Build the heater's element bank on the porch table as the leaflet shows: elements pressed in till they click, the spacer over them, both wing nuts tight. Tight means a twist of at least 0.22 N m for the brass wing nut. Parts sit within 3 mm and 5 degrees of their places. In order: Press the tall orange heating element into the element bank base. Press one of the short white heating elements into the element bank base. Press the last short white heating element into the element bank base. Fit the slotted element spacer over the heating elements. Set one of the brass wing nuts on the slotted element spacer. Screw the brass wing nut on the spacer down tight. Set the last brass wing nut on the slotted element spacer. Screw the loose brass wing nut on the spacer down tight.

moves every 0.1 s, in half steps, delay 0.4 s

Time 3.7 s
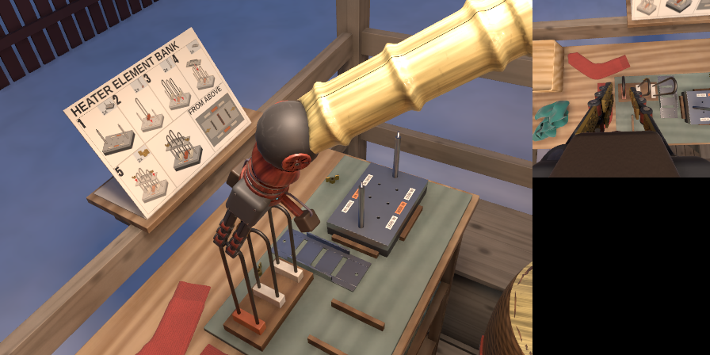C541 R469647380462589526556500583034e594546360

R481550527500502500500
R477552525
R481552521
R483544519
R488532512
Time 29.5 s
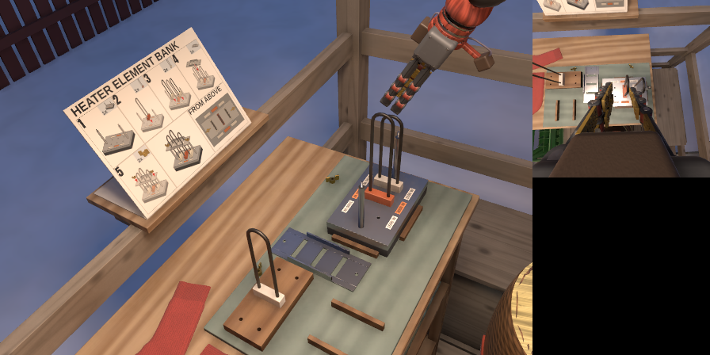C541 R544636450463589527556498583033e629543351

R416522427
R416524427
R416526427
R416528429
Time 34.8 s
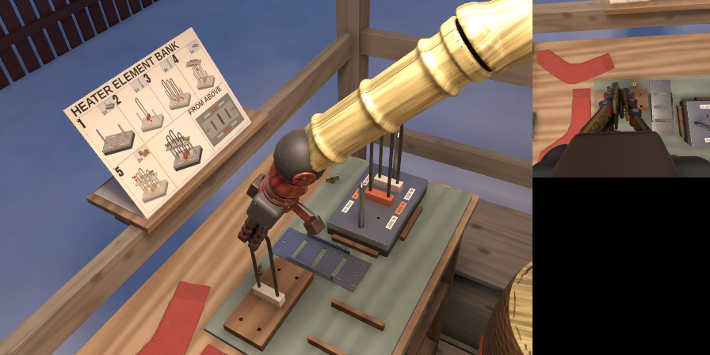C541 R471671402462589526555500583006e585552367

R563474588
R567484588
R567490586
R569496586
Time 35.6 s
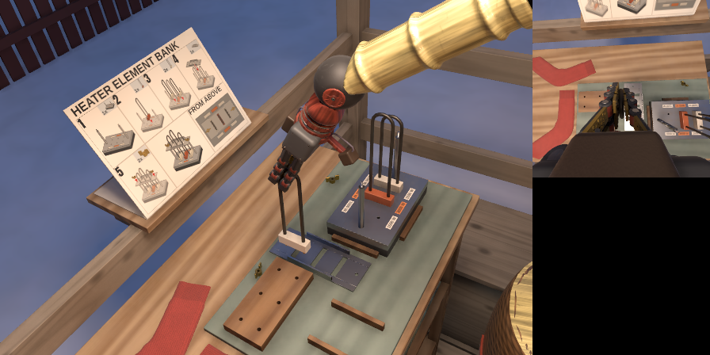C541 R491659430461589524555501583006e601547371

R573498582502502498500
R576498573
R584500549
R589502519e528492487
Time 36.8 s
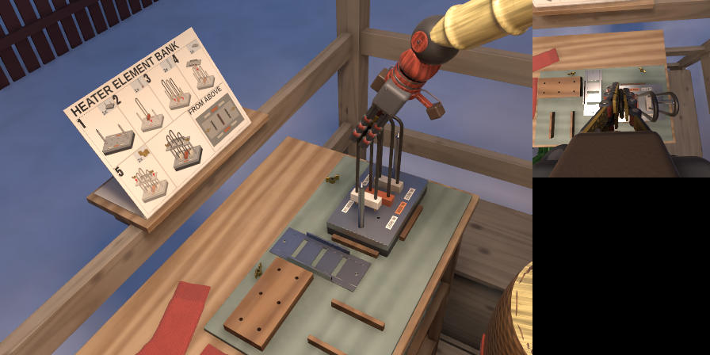C541 R533660454462589525556500583006e616545367

hold
hold
hold
R502496498
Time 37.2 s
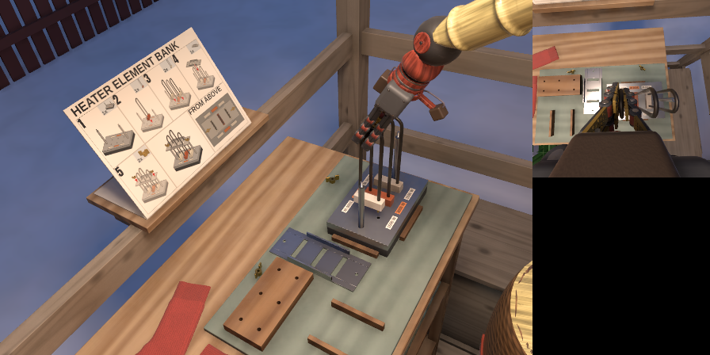C541 R533660454462589525556501583006e616545367

R502496496
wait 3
R504506498502500500500
R504518498
R504522498
R504520498
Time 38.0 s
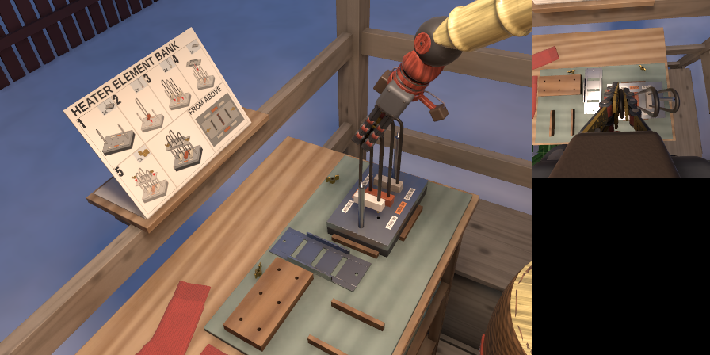C541 R533660453462589525556500583006e617545366

R504516498
R504514498
R504508498502500498500
hold
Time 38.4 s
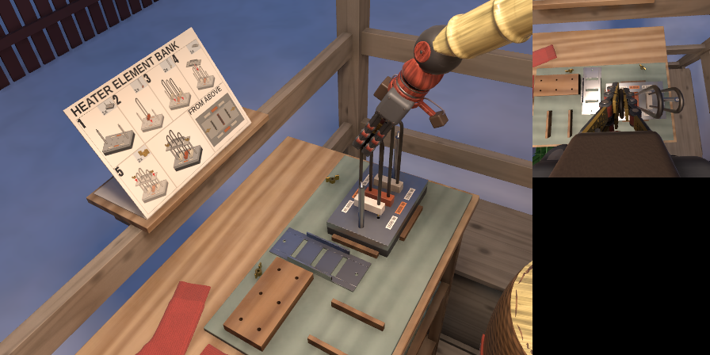C541 R533665453462589526556500583006e615545368

hold
hold
R504496498
R504484496
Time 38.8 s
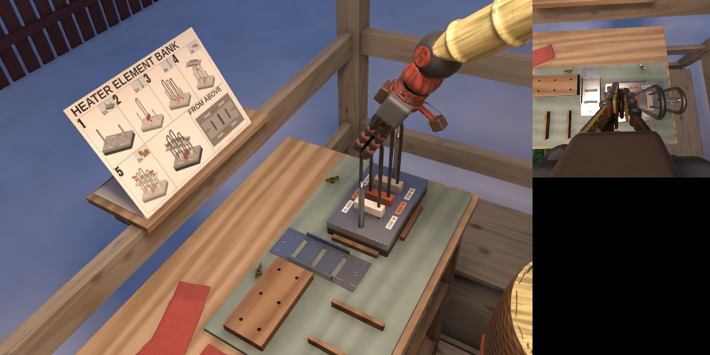C541 R533666453462588527556499583006e615545368

R504474498
R504472498
R504484498
hold
hold
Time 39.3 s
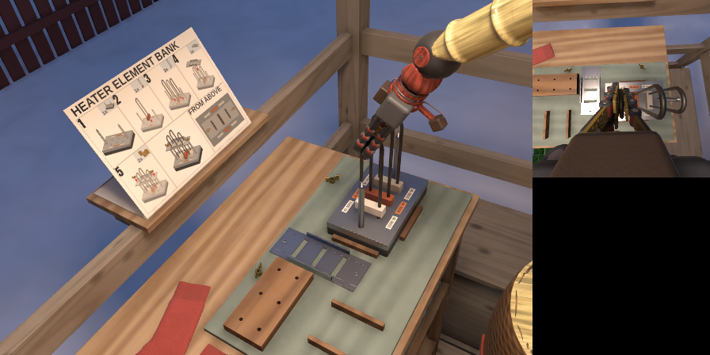C541 R533665453463589527556499583006e616545367

hold
hold
R502506500500498502500
R500518502
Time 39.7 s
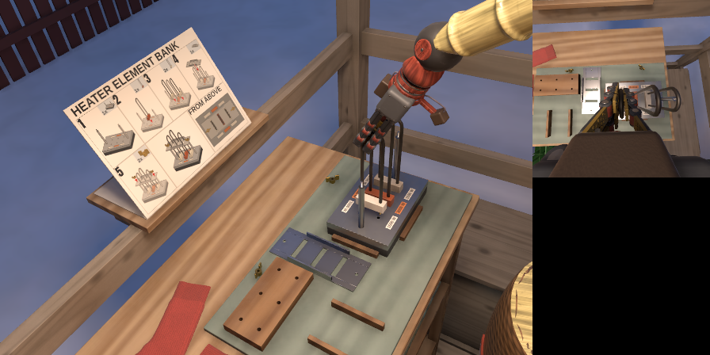C541 R533662453463589527556499583006e617545367

R500524502
R502520500502500500500
R504510498
R504500496
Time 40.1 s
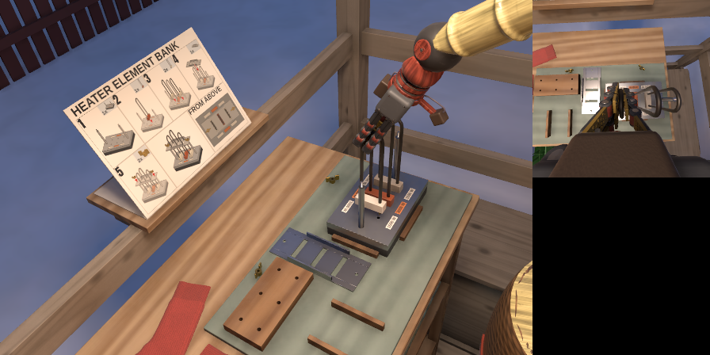C541 R533664453462588526555499583006e616545368

hold
hold
R502506500
R502516500
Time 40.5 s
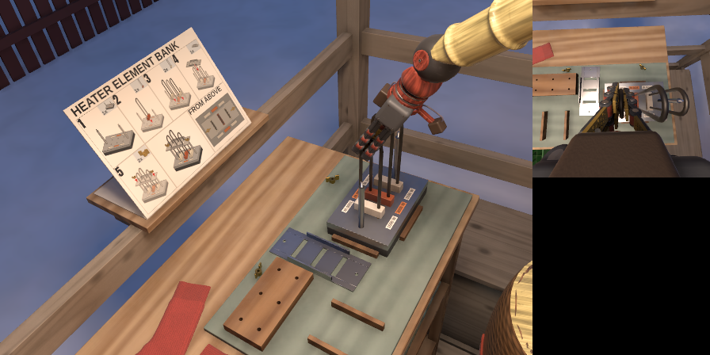C541 R533668454461588527555498583006e615546369

R502522500
R502520500
R504524496
R506528496
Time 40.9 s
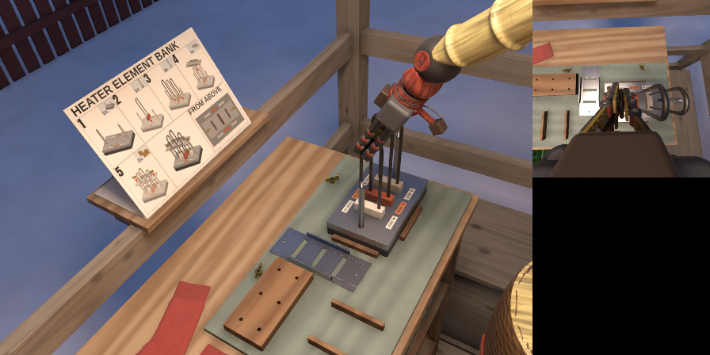C541 R533669454462588527555498583006e614546370

hold
hold
hold
R504512498
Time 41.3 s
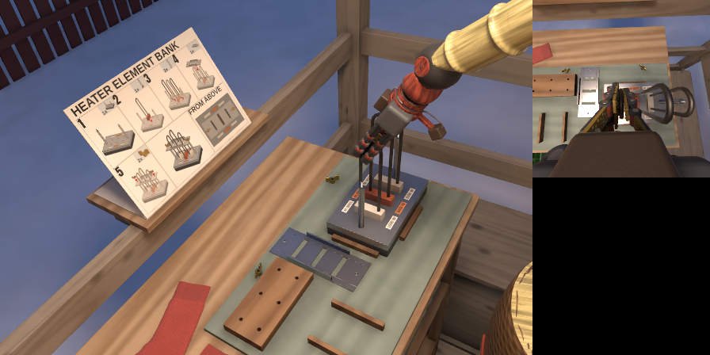C541 R533670454460587529555498583006e614547370

R504500498
R504494498
R504490498
R504488498
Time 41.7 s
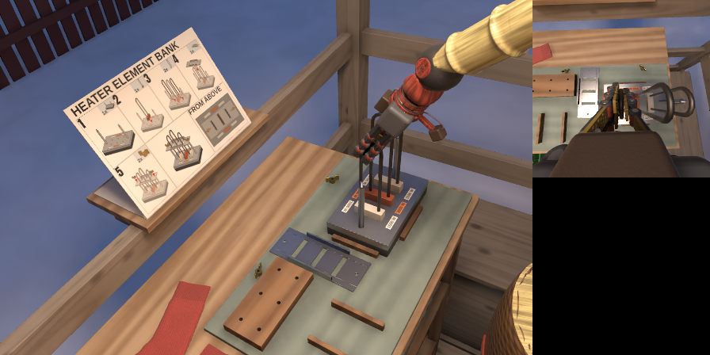C541 R533670454460587529555498583006e614547370

hold
hold
R502494498500500500527
R502496498
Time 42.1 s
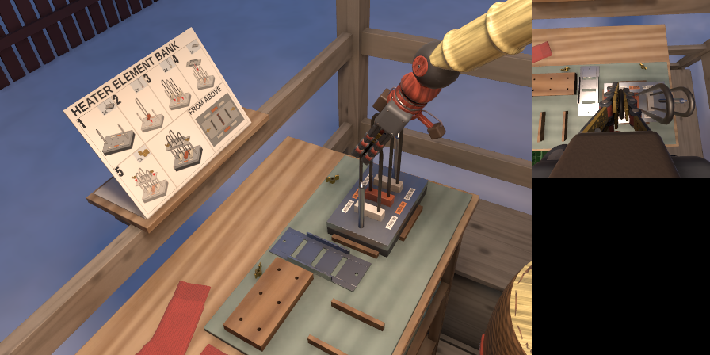C541 R533670454462588527555498583006e614546370

hold
hold
hold
hold
hold
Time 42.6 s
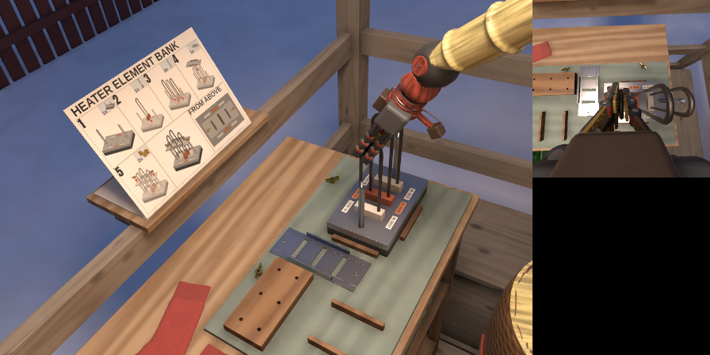C541 R533670454462588527555498583006e614546370

hold
hold
hold
R521492483500500502540
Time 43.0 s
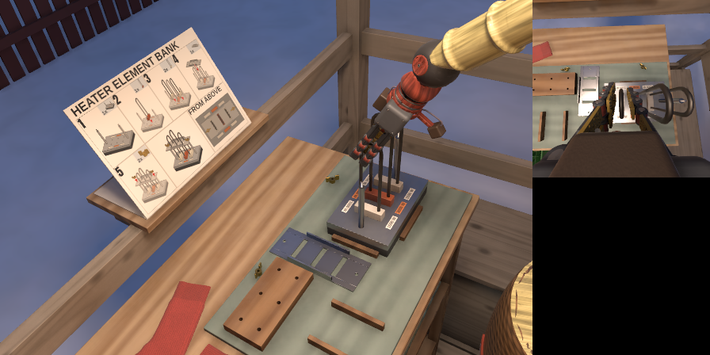C541 R533670454462588527555498583031e614546370

R543486467500500502540
R566478448500500500540
R574478436500500500540
R556484424500500498540
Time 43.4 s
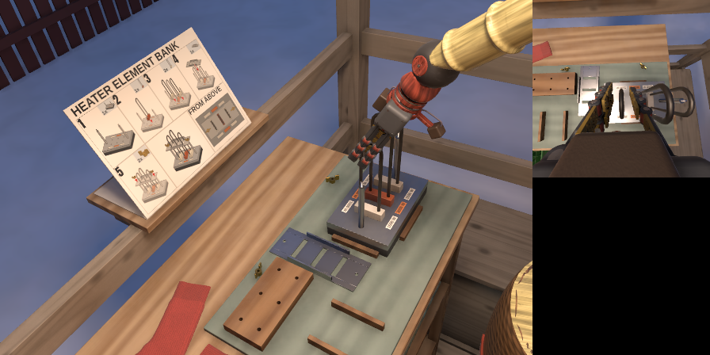C541 R534670453462588527555499583033e615546369

R521496419498500498540
R470514433496500498540
R428532452496500496540
R407544465496502496534
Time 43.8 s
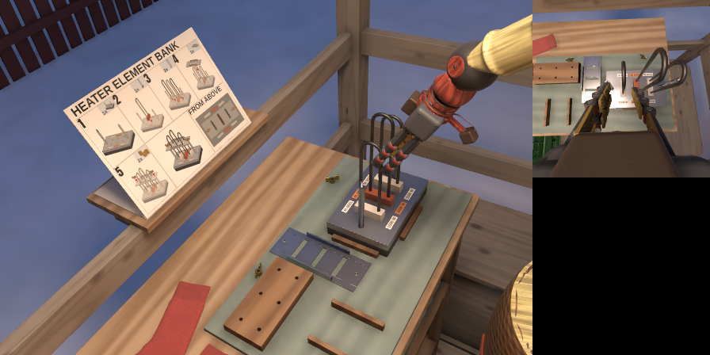C541 R547666440461588527555498583050e627546353

R407554467
R419564465496500500500
R431572466496500500500
R443582472
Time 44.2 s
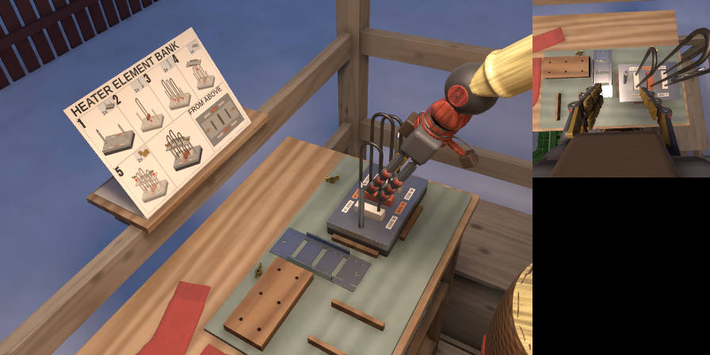C541 R536672429463589527556498583086e624545358

R455590479498500500500
R472584487
R486570490498500502500
R496550494498500502500
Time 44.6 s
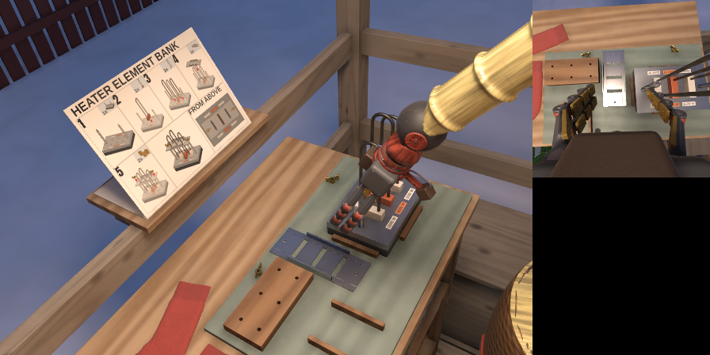C541 R521687423465590526557499582102e607548369

R500532496498500502500
R500514500
R502504500
hold
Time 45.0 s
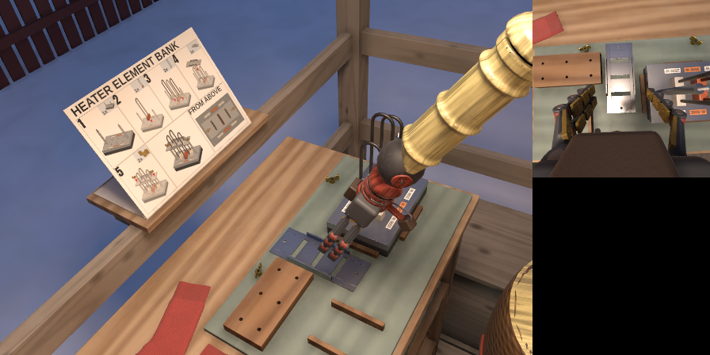C541 R516702421466591525557499582102e597556373

hold
R502498500
hold
hold
hold
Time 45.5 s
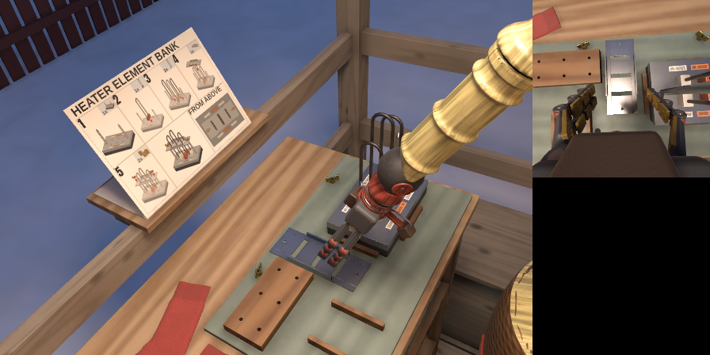C541 R516704421465590524557500582102e596557374

R502498502
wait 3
R500520500500500500503
R498544500500500500503
R496556502500500500503
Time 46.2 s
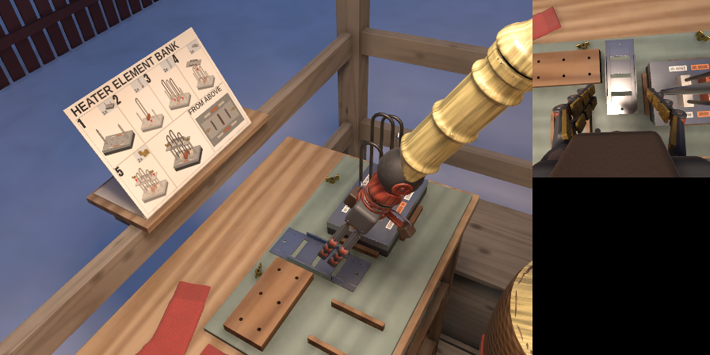C541 R516704421465591524557500582102e595557374

R492552506500500500503
R492550508
R488546508
R490534508
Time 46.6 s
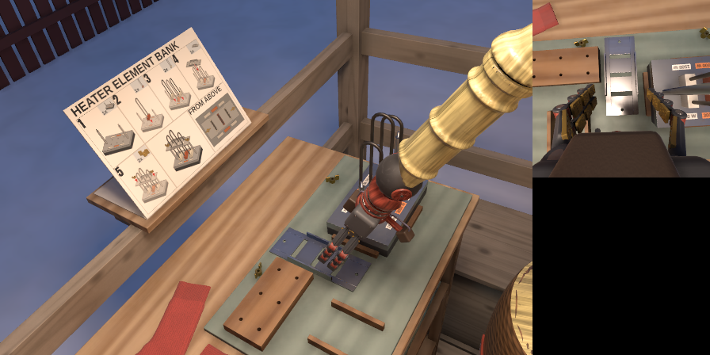C541 R516711421465591524557500582102e593564375

R492522506
R498510504
R500502502
R502500502500500500497
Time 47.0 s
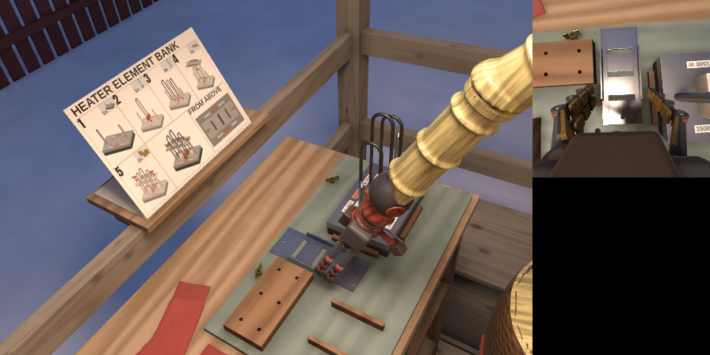C541 R513722423466591524557500582105e589573378

R502500502500500500508
hold
hold
R502500502502502498460
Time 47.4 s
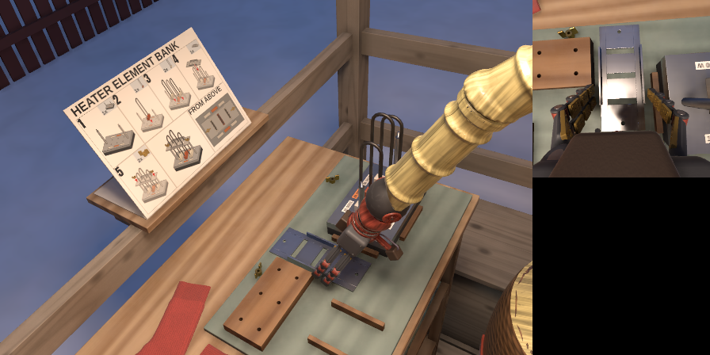C541 R512724423465591524557500582104e588574378

R502500502502502498460
R502500502500502498460
hold
hold
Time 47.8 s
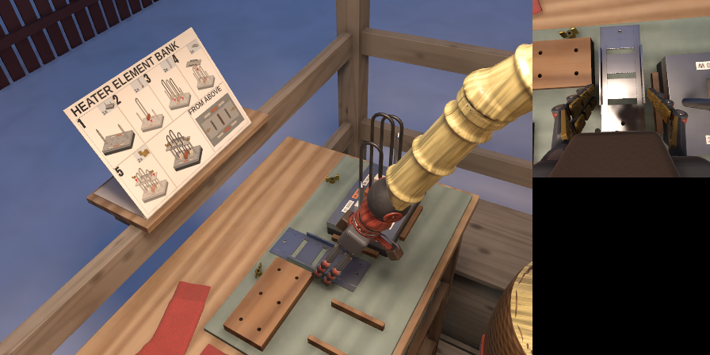C541 R512724423464590523557501582104e589574378

R502500504502502498460
R504502506502502496460
R504506508502502496460
R504504508502502496490
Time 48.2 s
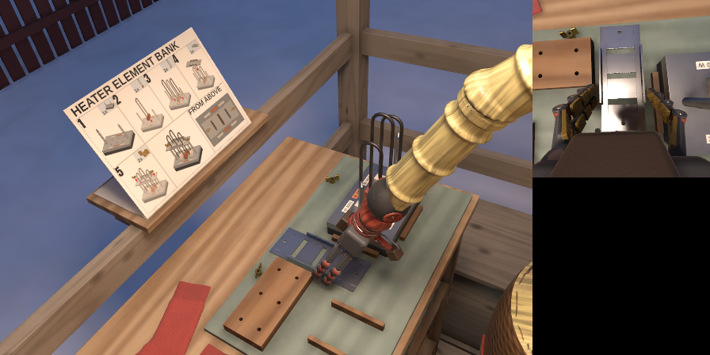C541 R512724423464590523557502582099e588573379

R502504504502502498490
R502504504502502498490
hold
hold
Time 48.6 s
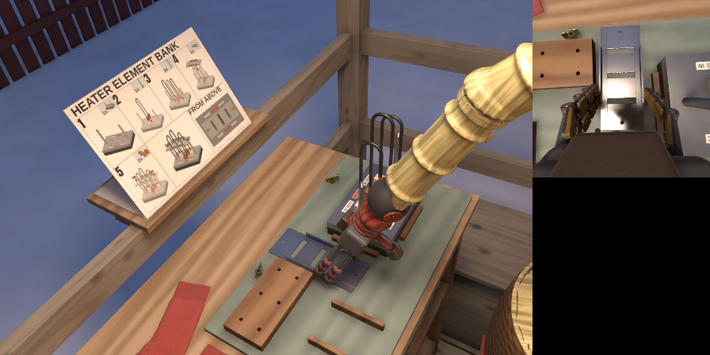C541 R512723423464590523557501582089e588574378

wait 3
R502478504
R502450504
R500416502500502500500
R508402502500506500500
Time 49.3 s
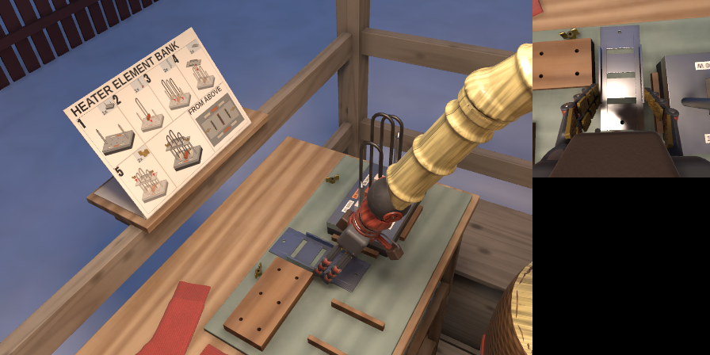C541 R512723423464590524557501582089e588574378

R510392506500512500500
R510386510498516500500
R510382512498520500500
R510384514500520500500
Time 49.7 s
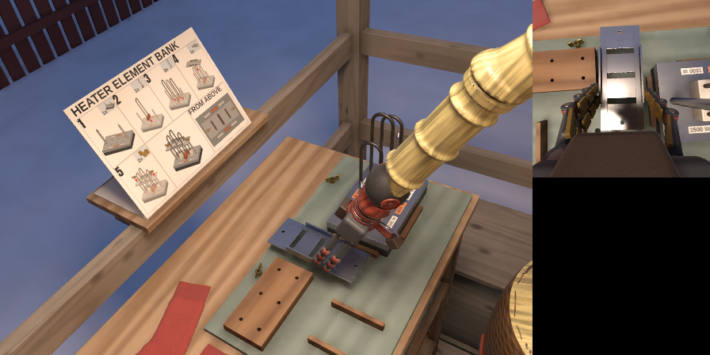C541 R512710424466591525559500581089e592563376

R510382514500520500500
R510382514500522500500
R513382516500524500500
R515384518500526500500
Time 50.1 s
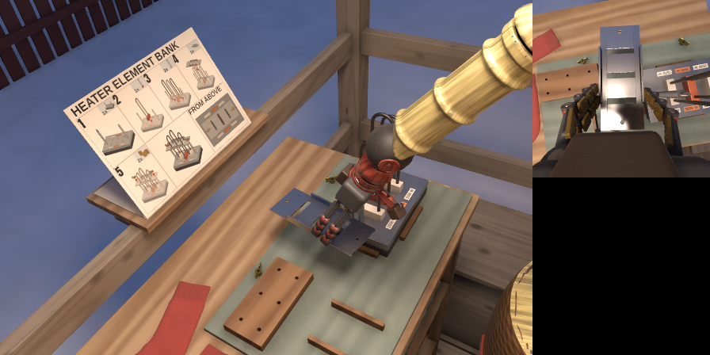C541 R514687426470591528569500572089e604553370

R517384521498530500500
R521388525498538500500
R525402531496544500500
R529422535496548498500
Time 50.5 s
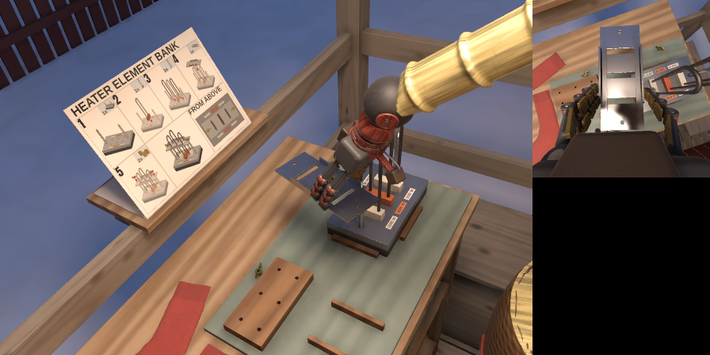C541 R516664429475591533580500560089e614548364

R531446537496550498500
R531464539498550498500
R533480539500550498500
R533490539500550500500
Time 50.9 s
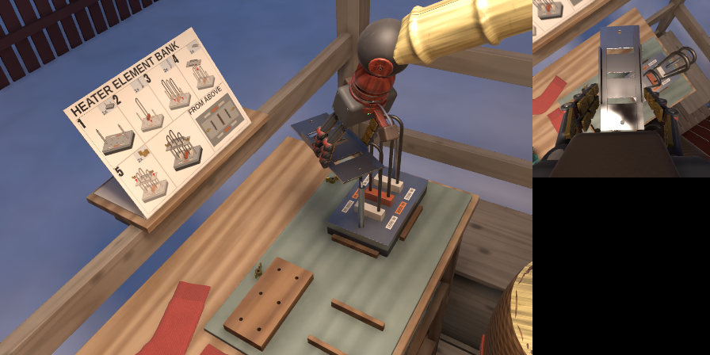C541 R521645434486592536594501533089e618546362

R531496537502550500500
R531498537504550498500
R531500537506548498500
R531500535506546498500
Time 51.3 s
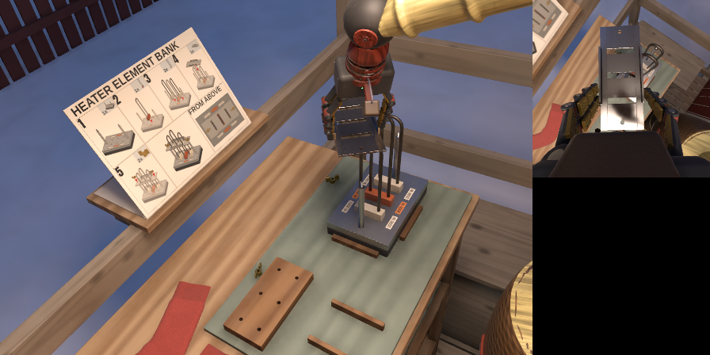C541 R527641442501593536600500497089e613546365

R527498531506540498500
R523498525506532498500
R517496515506524500500
R512496510506516500500
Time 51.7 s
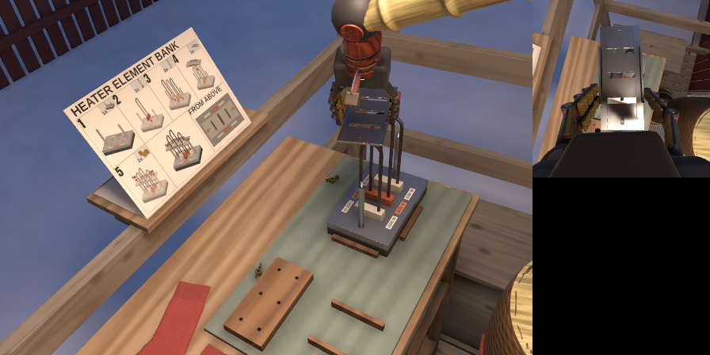C541 R533641450515592536593500463089e607547369

R508496504
hold
hold
hold
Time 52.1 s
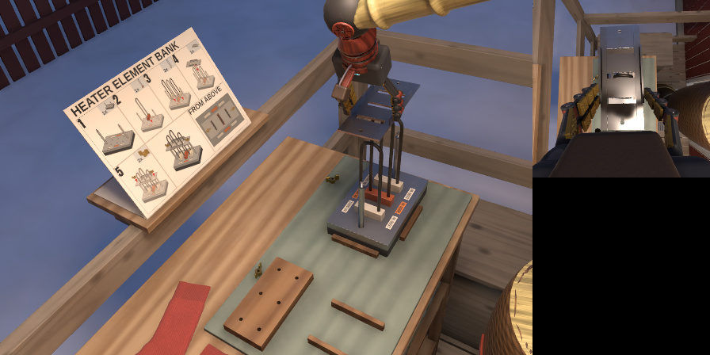C541 R537641454522591536584501446089e604548372

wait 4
R504508498502500498500
R506524498
R506540498
R504546500
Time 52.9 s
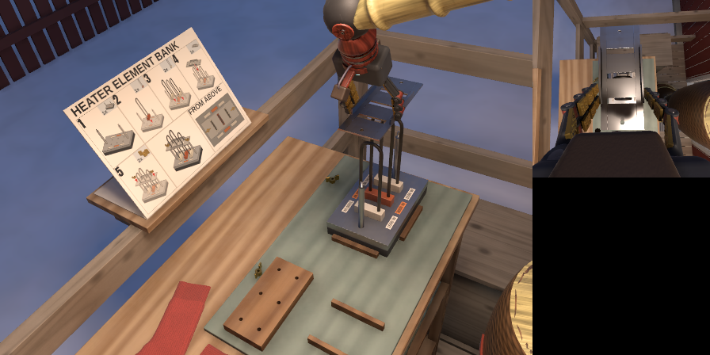C541 R537641454523590536584501445089e604548372

R504550500
R502552500
R502556498
R504558498
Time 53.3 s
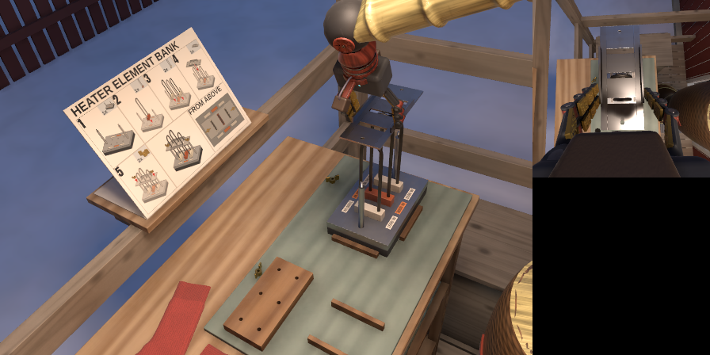C541 R537649454524590537584500445089e602549373

R502558498
R502556498
R502544498
R504528498
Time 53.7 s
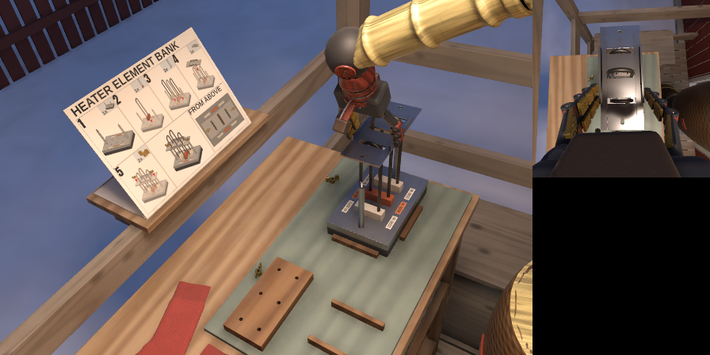C541 R538662454524590537584500445089e599551376

R504510498
Re488498508
hold
hold
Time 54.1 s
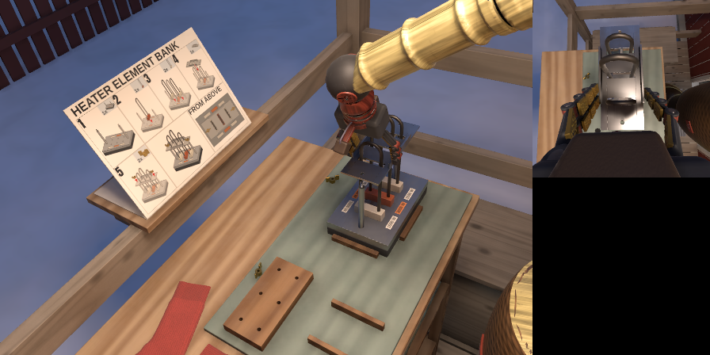C541 R537672454524590537584500446089e595554378

R500496500
hold
R502496500
R502504500
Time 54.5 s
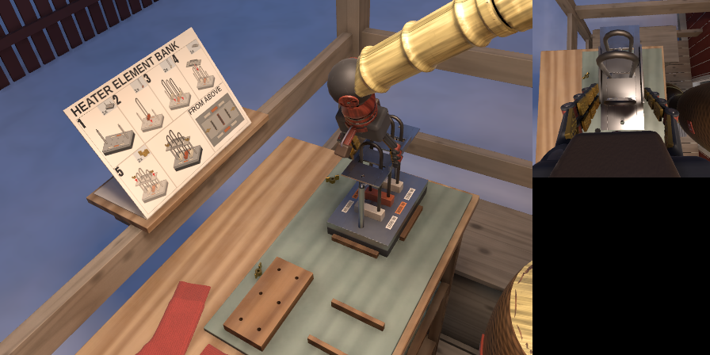C541 R538672454523590537584500446089e595553378

R500514500
R500518500
R500514500
hold
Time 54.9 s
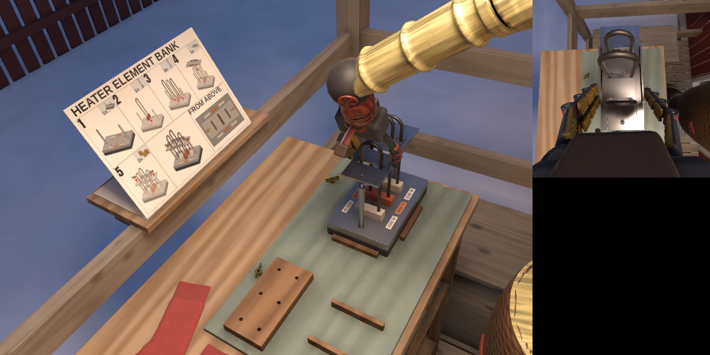C541 R538673454523590537584500446089e595554379

hold
hold
R502504500
R502510500
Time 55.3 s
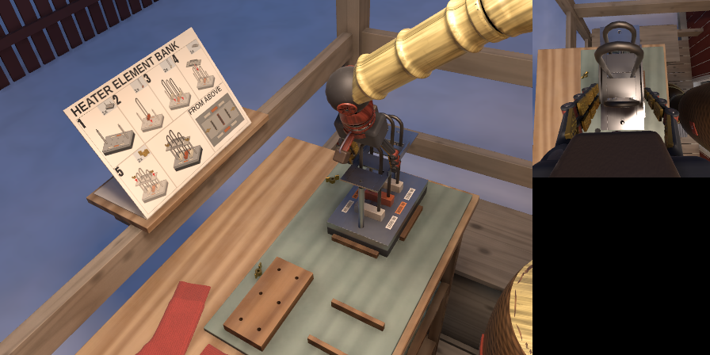C541 R537677454524590537584500445089e593555380

R502514500
R502510498
hold
hold
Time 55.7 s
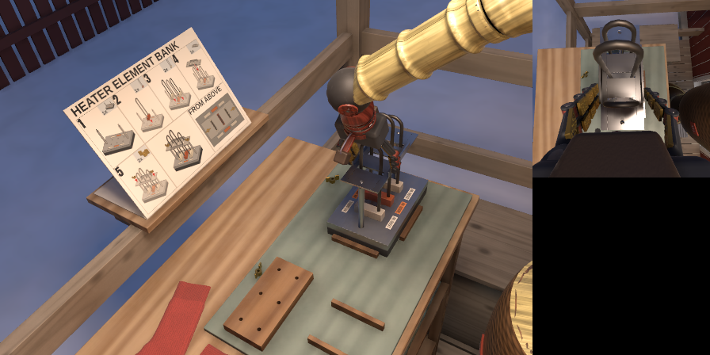C541 R537678454523590537584500446089e593555380

R502504500500500498516
hold
R504504500500500500500
hold
